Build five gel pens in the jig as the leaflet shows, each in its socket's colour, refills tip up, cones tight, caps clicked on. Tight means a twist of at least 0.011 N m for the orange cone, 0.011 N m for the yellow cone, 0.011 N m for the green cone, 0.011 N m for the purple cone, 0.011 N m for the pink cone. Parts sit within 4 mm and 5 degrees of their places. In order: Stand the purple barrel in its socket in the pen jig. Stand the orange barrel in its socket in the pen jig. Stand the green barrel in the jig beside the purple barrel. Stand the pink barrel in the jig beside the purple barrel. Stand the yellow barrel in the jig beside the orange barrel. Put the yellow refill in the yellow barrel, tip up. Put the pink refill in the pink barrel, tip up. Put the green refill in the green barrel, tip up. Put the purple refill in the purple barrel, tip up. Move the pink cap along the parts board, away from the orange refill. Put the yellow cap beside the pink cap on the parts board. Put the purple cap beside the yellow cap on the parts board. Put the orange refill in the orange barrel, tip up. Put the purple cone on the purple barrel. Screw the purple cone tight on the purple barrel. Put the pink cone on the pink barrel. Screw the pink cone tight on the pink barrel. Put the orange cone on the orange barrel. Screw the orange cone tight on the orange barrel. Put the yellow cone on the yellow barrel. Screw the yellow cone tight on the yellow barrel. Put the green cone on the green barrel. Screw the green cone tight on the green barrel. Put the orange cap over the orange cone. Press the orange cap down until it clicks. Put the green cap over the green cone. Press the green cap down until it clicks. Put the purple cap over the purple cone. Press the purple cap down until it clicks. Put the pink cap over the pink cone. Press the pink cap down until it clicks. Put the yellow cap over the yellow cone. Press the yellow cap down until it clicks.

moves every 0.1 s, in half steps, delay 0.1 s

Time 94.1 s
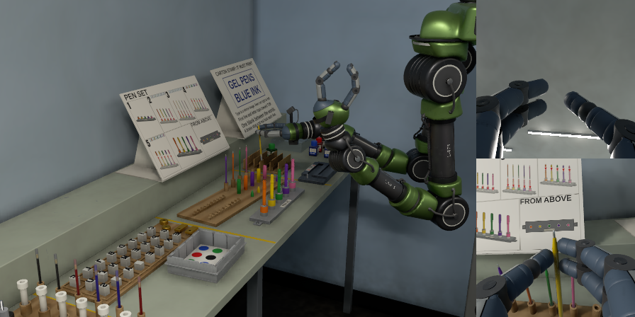C517 R522625711409511540540500592003t500490646i512510647m488510647e659654702 L567554586519403488405479521016t500517645i512484646m488484647e646654606

R504462350490506480500
R505464349490506480500
R504464350491506481500
R505466357492504483500
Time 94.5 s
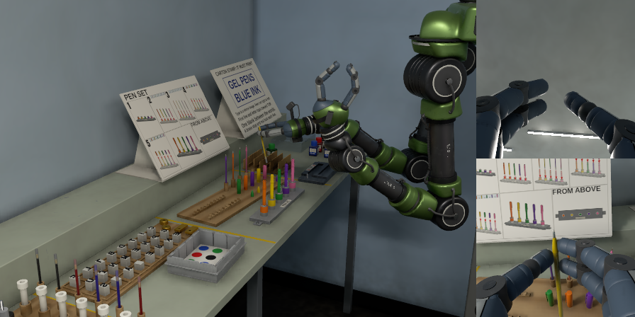C517 R522620686412524542543500590003t500490646i512510647m488510647e651651695 L566554586519402488405479521016t500517645i512484646m488484647e646654606

R504470371493504487500
R500488405496502490500
R495506442
R495512474
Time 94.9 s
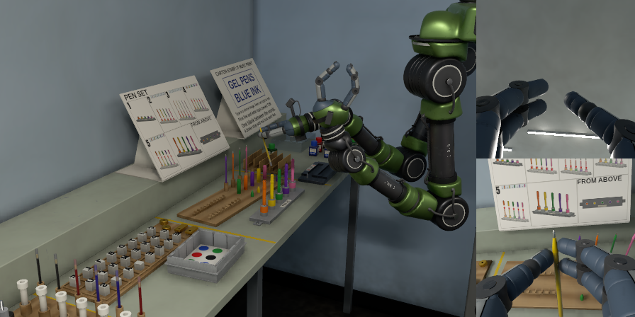C517 R522615664416533543546500589003t500490646i512510647m488510647e641647684 L566554586519403488405479521016t500517645i512484646m488484647e646654606

hold
hold
hold
hold
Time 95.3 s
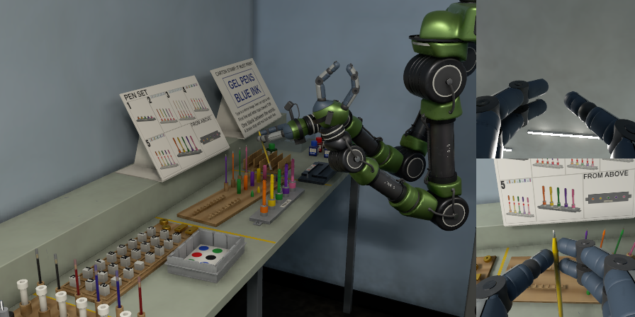C517 R521617660416534543545499589003t500490646i512510647m488510647e641646683 L566554586519402488405479521016t500517645i512484646m488484647e646654606

hold
hold
R504498504
hold
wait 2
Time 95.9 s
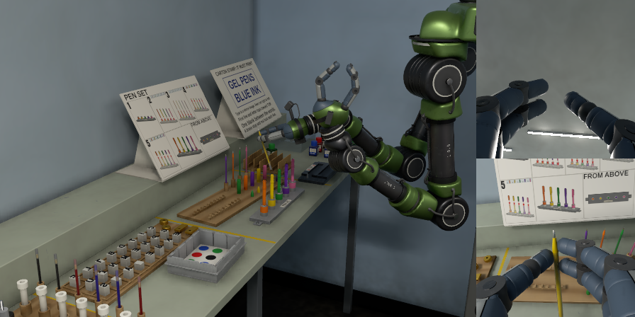C517 R521617661416534543545499589003t500490646i512510647m488510647e641646683 L566554586519402488405479521016t500517645i512484646m488484647e646654606

hold
R508504500
R513510499501498501500
R514514498
R510516499
R504512499
